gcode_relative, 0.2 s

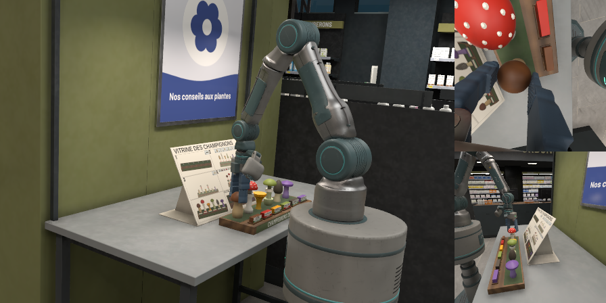R 406 -121 106, -5 4 -100, -80 60 6, 56. Base. Camera -286 1398 569, 44 -88 -17, -89 -46 7

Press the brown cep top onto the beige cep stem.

G91 G1 X-0.4 Y-0.7 Z-4.6 A0.0 B0.0 C0.0 S45.6
